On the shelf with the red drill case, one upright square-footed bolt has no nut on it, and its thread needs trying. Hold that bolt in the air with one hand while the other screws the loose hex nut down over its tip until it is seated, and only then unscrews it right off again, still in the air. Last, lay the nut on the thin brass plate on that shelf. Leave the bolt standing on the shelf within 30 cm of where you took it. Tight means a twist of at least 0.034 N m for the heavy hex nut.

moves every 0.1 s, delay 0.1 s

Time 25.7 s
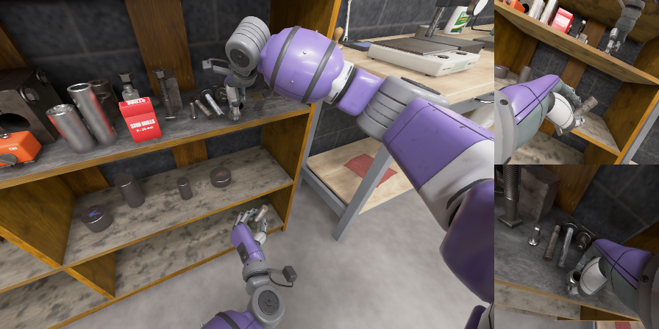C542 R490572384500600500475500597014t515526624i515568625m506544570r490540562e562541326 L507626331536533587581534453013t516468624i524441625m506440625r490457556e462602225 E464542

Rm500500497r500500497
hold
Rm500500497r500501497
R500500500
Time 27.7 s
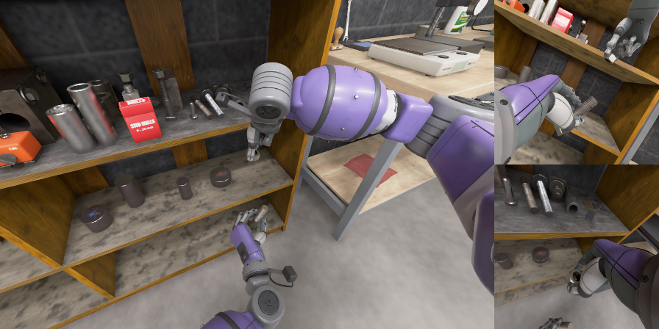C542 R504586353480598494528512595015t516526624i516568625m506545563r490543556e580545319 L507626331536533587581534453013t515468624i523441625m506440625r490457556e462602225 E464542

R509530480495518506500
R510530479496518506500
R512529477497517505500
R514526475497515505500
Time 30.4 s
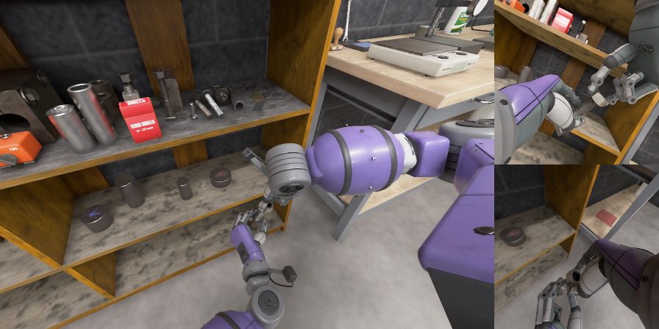C542 R513612333464593496562527573015t517526624i516568625m506545563r490543556e589550313 L507626331536533587581534453013t515468624i523441625m506440625r490457556e462602225 E464542

R499502500499503500500
R499502500492521499500
R499501500484542498500
R499501500479554498500
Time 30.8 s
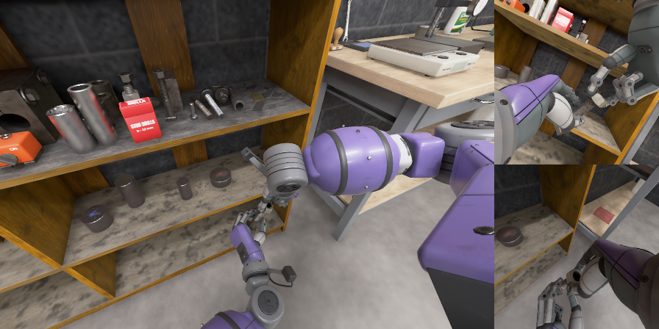C542 R513613333464593496570530565015t516526624i516568625m506545563r490543556e587552313 L507627332536533587581534453013t514468624i523441625m506440625r490457556e462602225 E464542

R500501500478556498500e475509511 Lt504476490m500511495
R500501500479554498500e481500510
R499501500478554497500e486495509
R499500499478555497500
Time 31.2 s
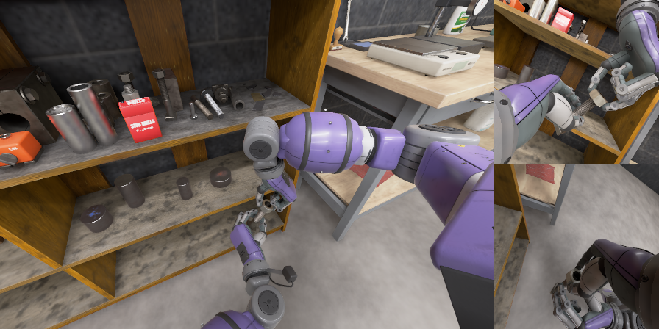C542 R513613333463593496593536489015t516526624i515568625m506545563r490543556e577556318 L507626331536533587581534453013t514468624i523441625m507440625r490457556e462602225 E464542

R499501499478555498500
R500501499478556498500
R500501500478556498500
R499501500478556498500t500516496
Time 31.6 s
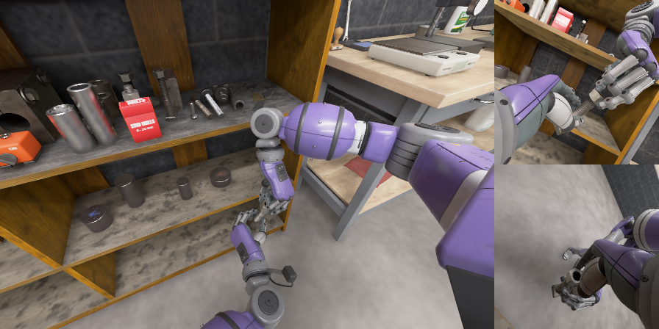C542 R513613333464593496556518419015t516526624i516568625m506545563r490543556e576556318 L507626331536533587581534453012t514468623i523441625m507440625r490457556e462602225 E464542

R499501500478556498500
R500501500478556498500
R500501500479555498500
R500501500478556498500
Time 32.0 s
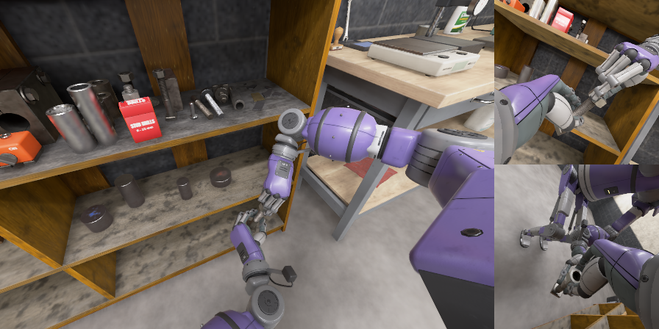C542 R513613332464593496483489402015t516526624i516568625m506545563r490543556e585556313 L507626331536533587581534453012t514468623i523441625m507440625r490457556e462602225 E464542

R499501500479555498500
R499501501479555498500 Lt505476491
R500501500479556498500
R500501500478556498500
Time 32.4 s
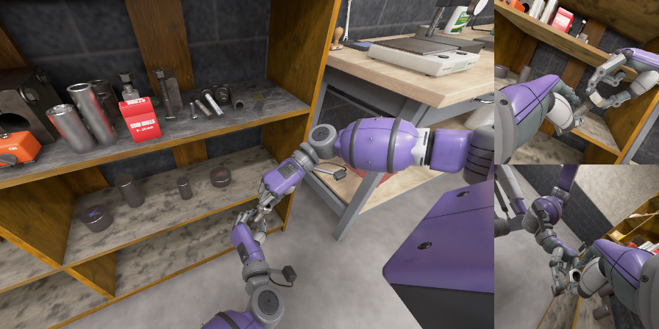C542 R513613333464593496420467450016t516526624i516568625m506545563r490543556e598547306 L507626331536533587581534453012t514468624i523441625m507440625r490457556e462602225 E464542

R500501500480553498500
R501500500487534499500
R502499500494515499500t502517496i502484496
hold
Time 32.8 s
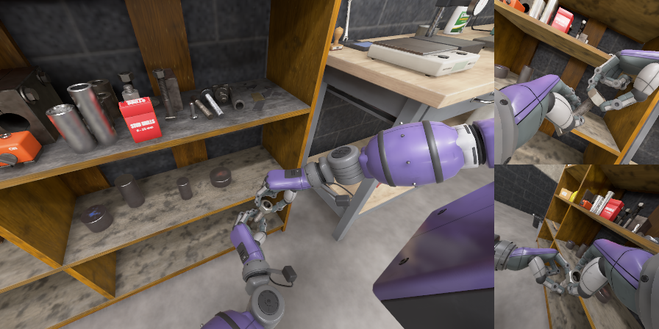C542 R513612333464593496408465520016t515526624i516567625m506545563r490543556e604534302 L507626331536533587581534453012t515468624i523441625m507440625r490457556e462602225 E464542

hold
hold
R500499500
R501499500
hold
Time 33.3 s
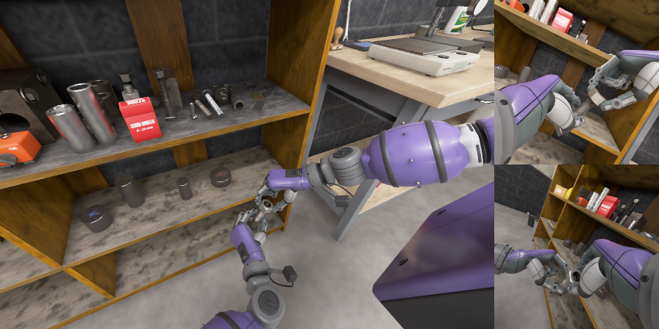C542 R513612333464593496409466522016t516526624i516568625m506545563r490543556e604533302 L507626331536533587581534453012t515468624i523441625m507441625r490457556e462602225 E464542

R501499499
hold
R500499500
hold
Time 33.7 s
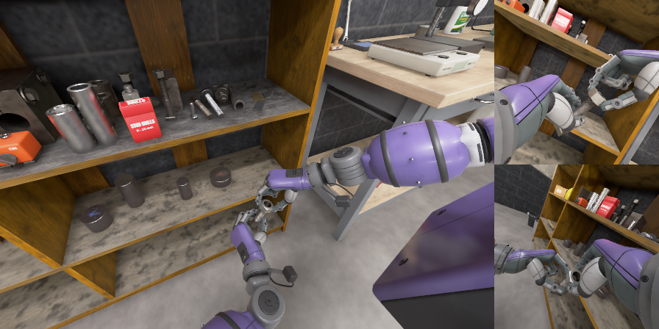C542 R513612333464593496409465522016t516526624i516568625m506545563r490543556e604533301 L507626331536533587581534453012t515468624i523441625m507441625r490457556e462602225 E464542

hold
R501498500 L500500500
R501497500
hold
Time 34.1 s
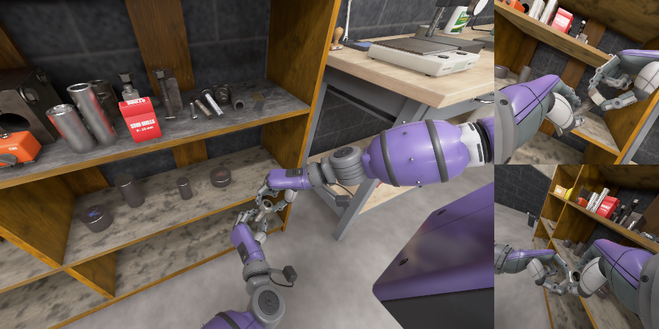C542 R513612333464593496409465522016t516526624i516568626m506545563r490543556e604533301 L507626331536533587581534453012t516468624i523441625m507441625r490457556e462602225 E464542

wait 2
R500500500t501509498i501491498
R499502500t500501500i500499500
Rt500499500i500501500
R499500499502496500500t500499500i500502500
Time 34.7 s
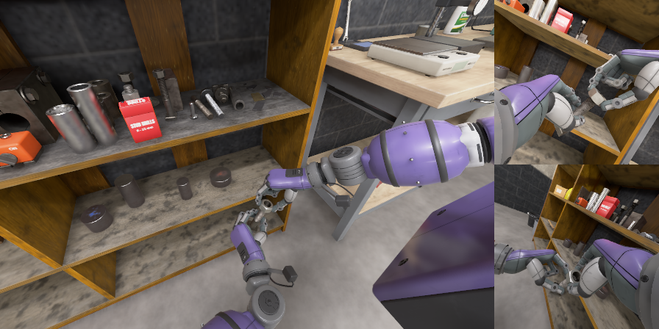C542 R513612333464593496409465522017t516525624i516568626m506545563r490543556e604533302 L507626331536533587581534453012t516468624i523441625m507441625r490457556e462602225 E464542

R499499499509478501500t500498500i500502500
R499500499516458502500t500498500i500503500
R501501500520448502500t500492500i500508500m500499504r500499504
R502501500521446502500t499490500i500508500m500498507r500498506e478536515
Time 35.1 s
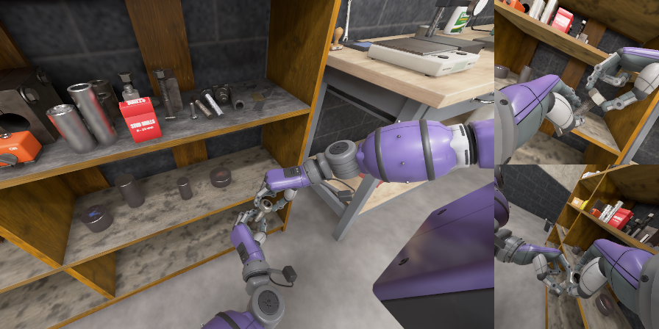C542 R512612333463593496408463490021t516522625i515571626m506545563r490543556e603539303 L507626332536533587581534453012t516468624i523441625m507441625r490457556e462602225 E464542

R502501500521445502500m500498507r500497507
R501500501522445501500t500497500m500499507r500499505
R500501500522445501500r500500504
R500500500522444501500t500501500m500501503
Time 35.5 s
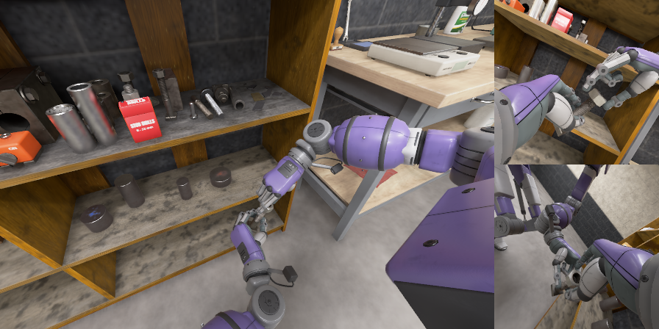C542 R513612332463593496445475421033t515513625i515579626m506543571r490540563e593552309 L507626331536533587581534453012t515468624i523441625m507441625r490457556e462602225 E464542

R500500500521444501500t500501500r500500502 Li498512496m499511495
R500500501521445502500m500500501
R500500500522444502500
R500500500522445501500
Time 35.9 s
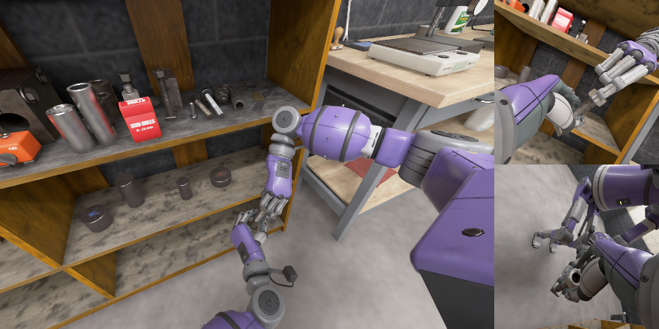C542 R513612332463593496519503402032t515514625i515579626m506544574r490540566e580558315 L507626331536533587581534453012t515468624i523441625m507441625r490457556e462602225 E464542

R500499500521445501500
R500499500521446502500e496493504
R500500500521445502500
R500500500522445502500
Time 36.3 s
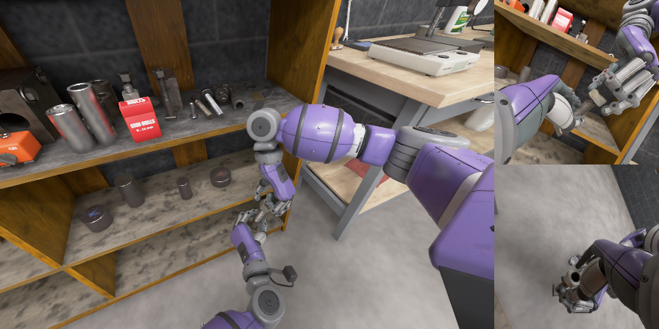C542 R513612333464593496575526440032t515514625i515579626m506543574r490540566e575557318 L507626331536533587581534453012t515468624i522441625m507441625r490457556e462602225 E464542

R499500500522445502500
R500500500521445502500
R500500500521446502500
R500499500520450502500
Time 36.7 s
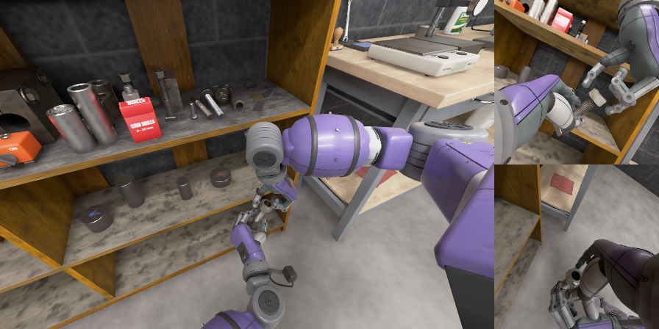C542 R513613333464593496588536530032t515514625i515579626m506543574r490540566e581554316 L507626332536533587581534453012t515468624i522441625m507441625r490457556e462602225 E464542

R500499500513467501500
hold
hold
R500500500500500501500
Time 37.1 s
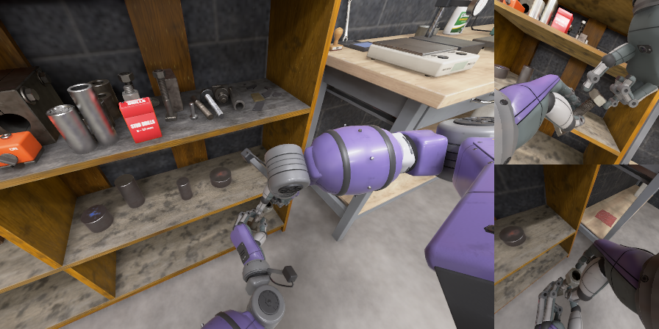C542 R513612333464593496562527573032t515514625i515579626m506543574r490540566e588550313 L507626332536533587581534453012t515468624i522441625m507441625r490457556e462602225 E464542

hold
R500500500500500500500
hold
hold
Rt500503500i500497500
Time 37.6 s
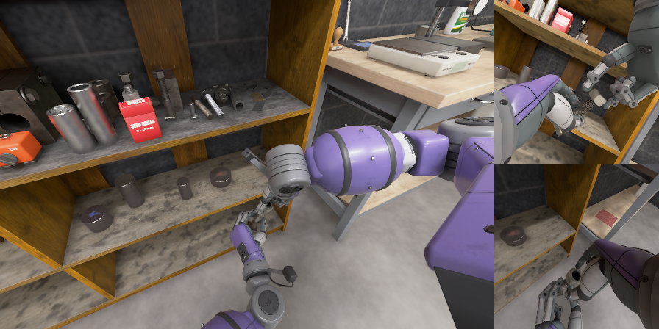C542 R513612333464593496562527573032t515514625i515579626m506543574r490540566e588550313 L507626332536533587581534453012t515468624i522441625m507441625r490457556e462602225 E464542

Rt500505500i500495500
Ri500494500
R501500501t500505500i500494500
Rt500505500i500494500
R500500500i499494500
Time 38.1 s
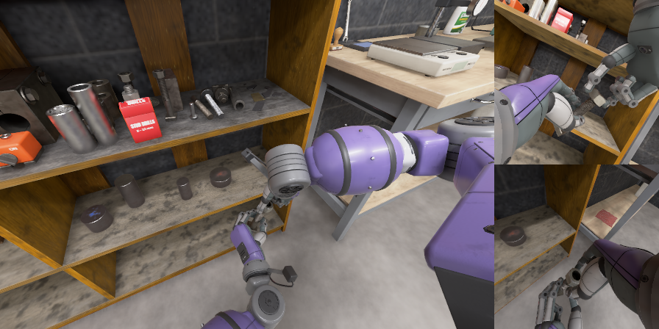C542 R513612333464593496562527573024t515519625i516573626m507543574r490540566e589550313 L507626332536533587581534453012t515468624i522441625m507441625r490457556e462602225 E464542

Rt499505500i499494500
Rt500505500
Rt500502499i501495499
Rt501506498i502491497m500500499r500500499
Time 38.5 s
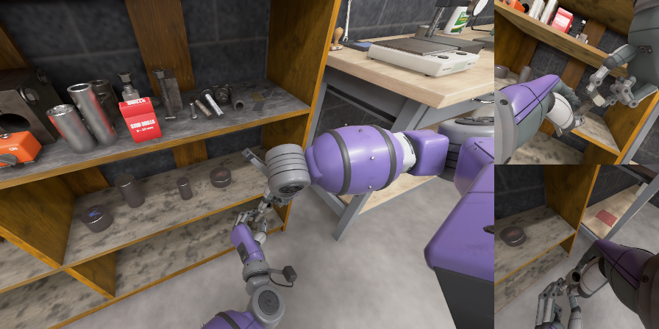C542 R513612333464593496562527573018t515523625i514569626m507543574r490540566e589550313 L507626331536533587581534453012t515468624i522441625m507441625r490457556e462602225 E464542

Rt501510497i502487496m500500497r500500497
Rt501513498
Rm500500497r500500497
Rm500500497r500500497 Lt504475491i499511496m498511494
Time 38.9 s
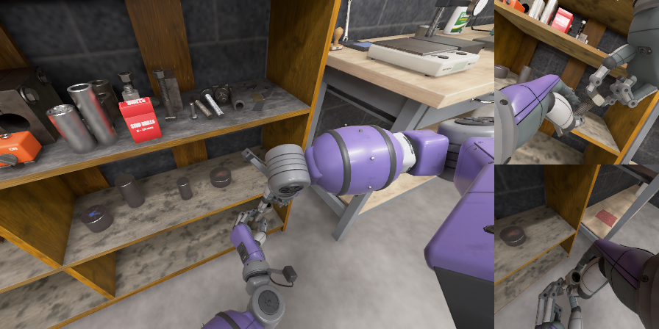C542 R513613333464593496562527573017t516523624i515566625m507543572r490540564e588550313 L507626331536533587581534453012t515468624i522441625m507441625r490457556e462602225 E464542

Rt500512497m500500497
Rm500500497r500500497
R501500500499504500500
R501500500492522499500m500500497r500501497
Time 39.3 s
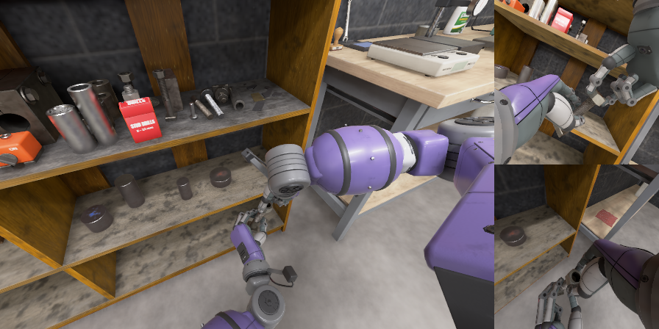C542 R513613333464593496562527573017t516523624i515567625m507543568r490540560e588550313 L507626331536533587581534453012t515469624i523441625m505441624r490457556e462602225 E464542

R500500500484542498500e476510513
R500500500480552498500m500500497r500501498 Lt504475490m500510496
R500500499478555498500
R500500499479554498500m500501498r500501499
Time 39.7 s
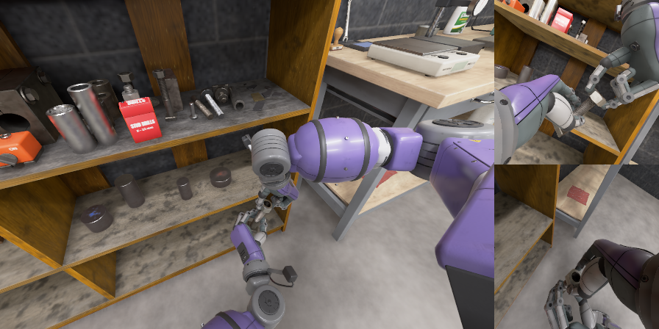C542 R513613333464593497589536529017t515523624i515567625m507543565r490541557e581553317 L507626332536533587581534453012t515469624i523441625m505441624r490457556e462602225 E464542

R500500499478554497500e487503505
R500500499478555497500
R500499499479554498500e500498501
R500500499479555498500
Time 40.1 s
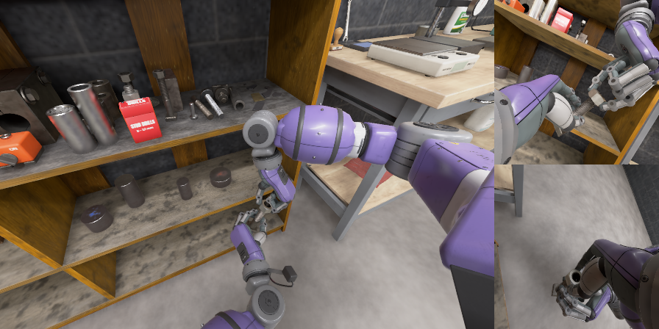C542 R513613333464593496581529449017t515523624i515567625m507544563r490542556e575556318 L507626332536533587581534453012t515468624i523441625m506441625r490457556e462602225 E464542

R500499500479555498500
R499499499479555498500
R500500500479555498500
R500500500479556498500
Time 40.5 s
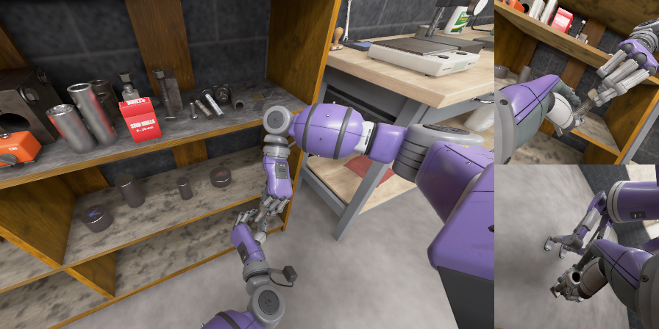C542 R513613332464593496520503402017t515523624i515567625m507544563r490542556e579556316 L507626332536533587581535453012t515468624i523441625m506441625r490457556e462602225 E464542

R500500500479555498500
R500499500479554498500
R500500500480554498500
R500500500480555498500
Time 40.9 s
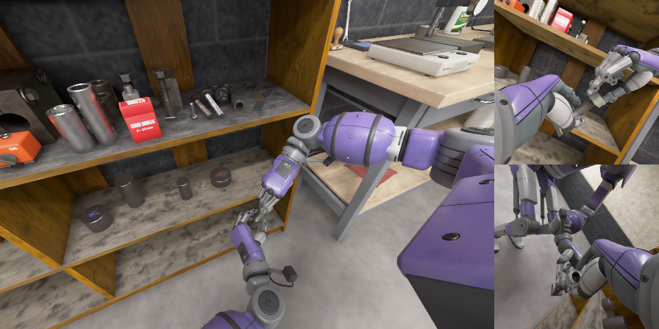C542 R512613332464593495446475420017t515523624i515567625m507544563r490542556e591552310 L507626332536533587581534453012t515468624i523441625m506441625r490457556e462602225 E464542

R500500499480555499500
R500499500479556499500
R500500500481551498500
R501501499487533498500
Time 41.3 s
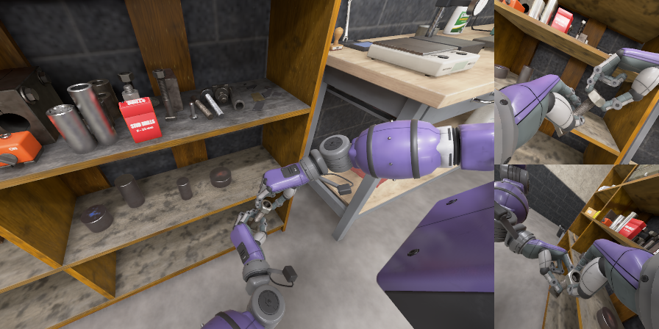C542 R512612333463593496408463491017t515523624i515567625m507544563r490542556e602539303 L507626332536533587581534453012t515468624i523441625m506441625r490457556e462602225 E464542

hold
R500500499500502500500
hold
hold
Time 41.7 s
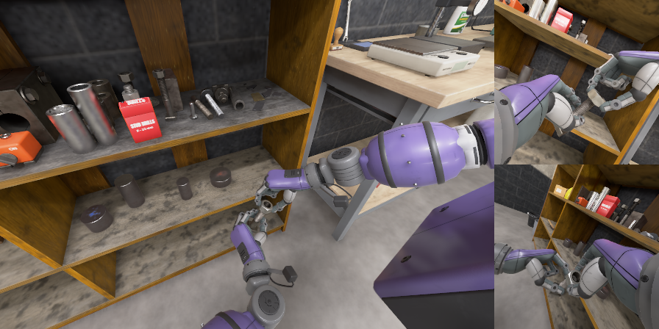C542 R513613333464593496409465522017t515523624i515567625m507544563r490542556e604534302 L507626331536533587581535453012t515468624i523441625m506441625r490457556e462602225 E464542

hold
hold
Rt501506499i501494499
Rt500499500i500499500
Ri500501500
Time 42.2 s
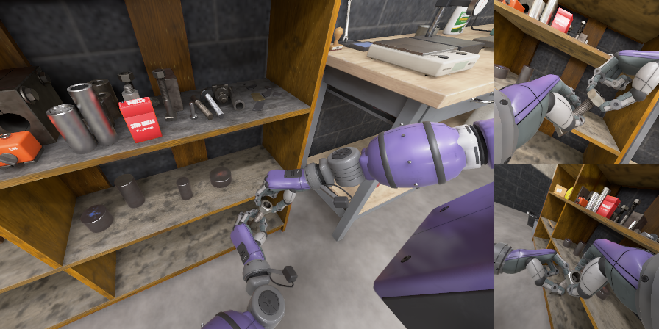C542 R512613333464593496409465522018t515523624i515567625m507544563r490542556e604534302 L507626331536533587581535453012t515468624i523441625m506441625r490457556e462602225 E464542

Rt500498500i500501500
Rt500498500i500502500
Rt500497500i500502500
Rt500492500i500510500m500499504r500499503
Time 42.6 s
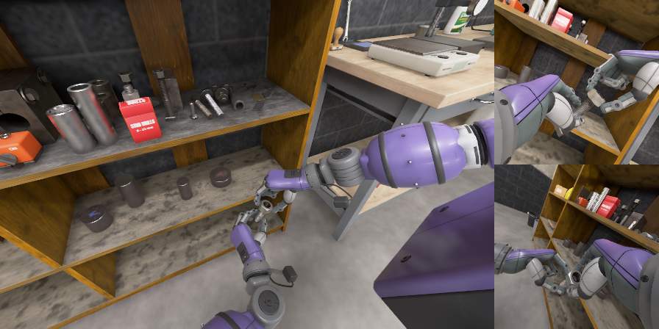C542 R512613333464593496409465522021t515521624i515570626m507544563r490542556e604534302 L507626331536533587581535453012t515468624i523441625m506441625r490457556e462602225 E464542

Rt500494500m500500506r500499505
Rm500500506r500499505
Rm499500506r500499506
Rm499499505r500499505
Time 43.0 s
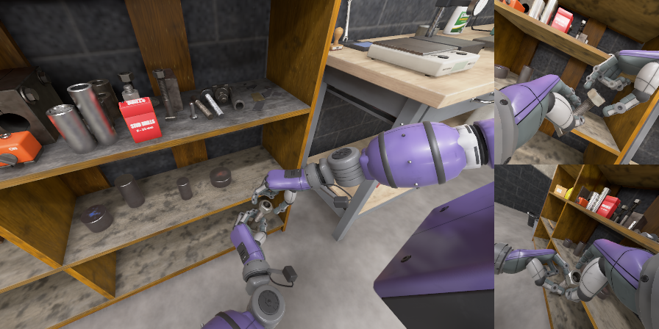C542 R512613333464593496409465522032t515514624i515579626m507544569r490541561e604534302 L507626331536533587581534453012t515468624i523441625m506441625r490457556e462602225 E464542

Rm500500504
Rm500500502
R501500500
R500500499504488501500
R500500499512468502500
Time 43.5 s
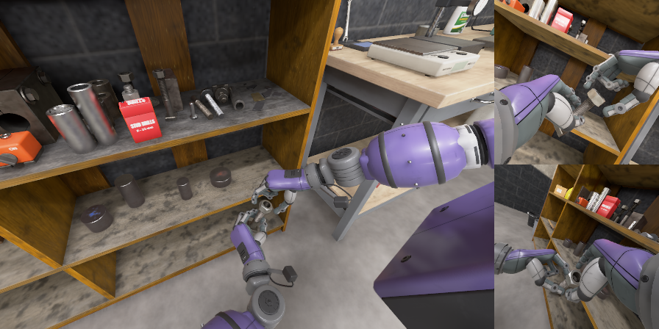C542 R513613333464593496409465522032t515514624i515579626m506543574r490540566e604534302 L507626331536533587581534453012t515468624i523441625m506441625r490457556e462602225 E464542

R500500500519452502500
R501500500522446501500
R501501500521445501500e474534517
R501501500521445501500
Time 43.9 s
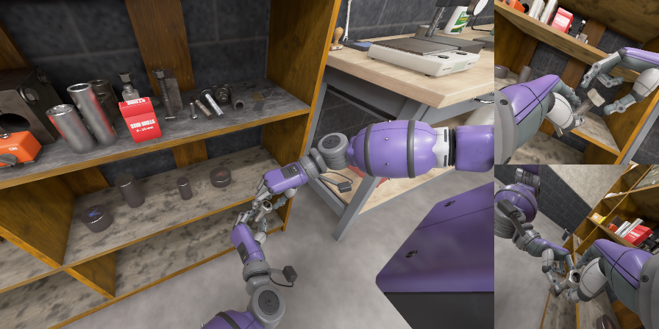C542 R512613332463593497415465461032t515514624i515579626m506543574r490540566e600545305 L507626331536533587581534453012t515468624i523441625m506441625r490457556e462602225 E464542

R500500500522444502500
R500500500521446502500 Lt503476491m500511495
R500499500521446502500
R500499500521445501500
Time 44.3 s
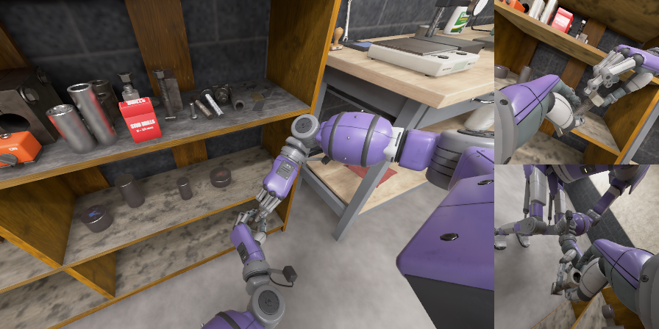C542 R513613332463593497462481409032t515514624i515579626m506543574r490540566e587555312 L507626332536533587581534453012t515468624i523441625m506441625r490457556e462602225 E464542

R500499500522444501500
R499500500522445502500
R499500500521445502500
R499499500521446501500
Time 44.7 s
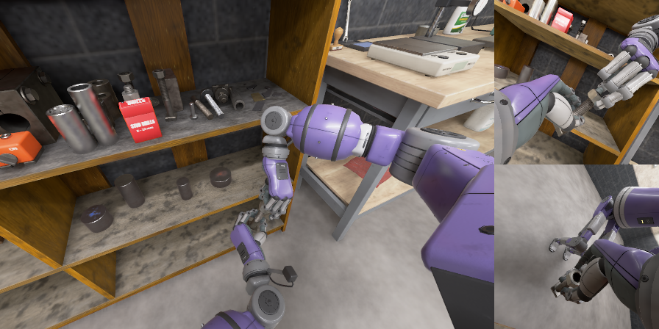C542 R513613333463593496547515413032t515514624i515579626m506543574r490540566e577557317 L507626332536533587581534453012t515468624i523441625m507441625r490457556e462602225 E464542

R499499500521445502500
R500500500522444502500
R500500500522445502500e512490498
R500500500521447502500
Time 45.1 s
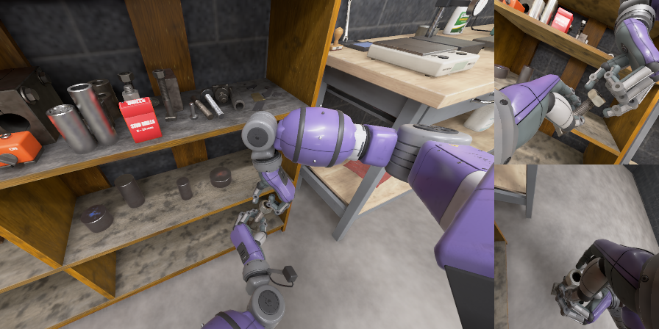C542 R513613333464593496591535479032t515514624i515579626m506543574r490540566e576556318 L507626332536533587581534453012t515468624i523441625m507441625r490457556e462602225 E464542

R500500500521445502500
R500500500521446502500
R500499500517458502500
R500499499509477501500
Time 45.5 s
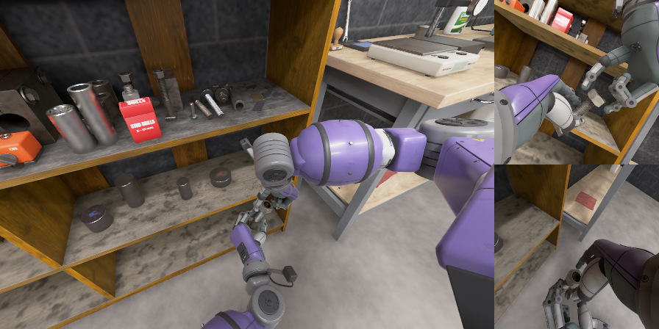C542 R513613333464593496576532557032t515514624i515579626m506543574r490540566e585551315 L507626332536533587581534453012t515468624i523441625m507441625r490457556e462602225 E464542

R500500500
hold
hold
hold
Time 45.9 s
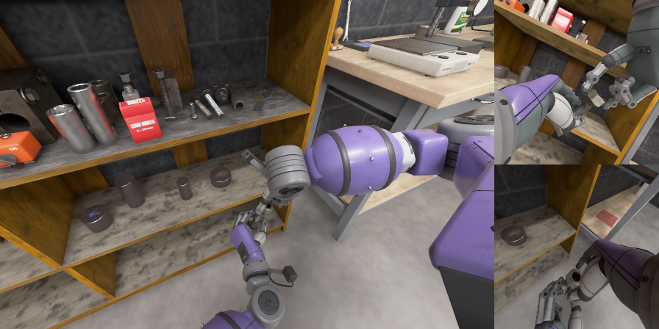C542 R513613333464593496562527574032t515514624i515579626m506543574r490540566e588549313 L507626331536533587581534453012t515468624i523441625m507441625r490457556e462602225 E464542

Rt500503500i500497500
Rt500505500i500495500
R500500501t500505500i500494500
Rt500504500i500494500
R500500500t500504500i500494500
